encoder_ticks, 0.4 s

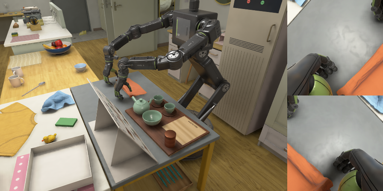R joints 74 19 -89 50 84 -66 17, 587 -137 792, -46 -3 -89, 85 26 -45, 58, tips 15 10 124, 21 85 124, 4 81 125, -13 81 121, -28 83 109. L joints 67 13 -72 52 65 -75 28, 575 82 792, -47 -1 -88, -87 18 47, 57, tips 15 -11 124, 21 -83 124, 4 -84 124, -13 -80 122, -28 -82 109. Torso joints 404. Base. Camera 895 1147 1444, -33 -79 -52, -91 41 -3
2892,2268,1039,2616,2998,1296,2241,58,15,10,124,21,85,124,4,81,125,-13,81,121,-28,83,109,2806,2201,1233,2645,2784,1194,2366,57,15,-11,124,21,-83,124,4,-84,124,-13,-80,122,-28,-82,109,404,0,0,2048

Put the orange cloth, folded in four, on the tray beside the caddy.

2918,2333,1053,2729,3028,1317,2116,54,15,13,124,21,82,126,4,81,126,-12,81,122,-28,83,109,2835,2238,1233,2701,2850,1217,2216,54,15,-13,125,21,-81,125,4,-81,126,-12,-82,121,-27,-83,109,405,0,0,2048
